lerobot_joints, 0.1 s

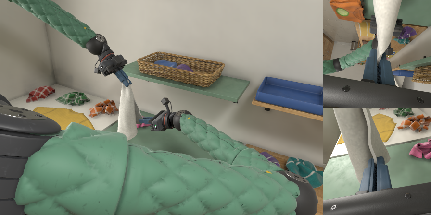R joints 60 46 -80 102 -42 35 -80, 742 -21 1004, 1 96 -29, 100 0 2, 3. L joints 127 35 -141 114 -6 25 -89, 712 34 1181, 0 -74 -67, 99 -8 8, 3. Torso joints 797. Base. Camera -31 -546 1558, 77 43 -46, 50 -87 3
{"right_j1.pos": 60.0, "right_j2.pos": 46.0, "right_j3.pos": -80.1, "right_j4.pos": 101.7, "right_j5.pos": -42.1, "right_j6.pos": 34.5, "right_j7.pos": -79.5, "right_grip.pos": 3, "left_j1.pos": 127.0, "left_j2.pos": 34.6, "left_j3.pos": -140.6, "left_j4.pos": 113.6, "left_j5.pos": -5.9, "left_j6.pos": 25.3, "left_j7.pos": -89.5, "left_grip.pos": 3, "t1.pos": 796.7, "forward.pos": 0.0, "left.pos": 0.0, "turn_left.pos": 0.0}

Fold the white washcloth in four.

{"right_j1.pos": 63.4, "right_j2.pos": 46.6, "right_j3.pos": -83.2, "right_j4.pos": 102.8, "right_j5.pos": -45.2, "right_j6.pos": 34.2, "right_j7.pos": -76.1, "right_grip.pos": 0, "left_j1.pos": 126.9, "left_j2.pos": 35.4, "left_j3.pos": -139.5, "left_j4.pos": 114.3, "left_j5.pos": -14.0, "left_j6.pos": 25.7, "left_j7.pos": -89.1, "left_grip.pos": 0, "t1.pos": 796.3, "forward.pos": 0.0, "left.pos": -0.1, "turn_left.pos": 0.0}
